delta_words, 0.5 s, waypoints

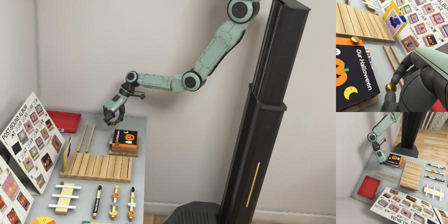R -167 997 1730, -3 100 -1, -73 -3 -69, 8, tips 23 37 128, 24 73 130, 8 55 76, -14 52 68. Base. Camera 1071, 6 46 89, 99 -12 0

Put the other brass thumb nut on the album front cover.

R right 30 near 40 ccw 34 tipright 1 close 8t500504498i501494497m500499501r500500500 B500500500
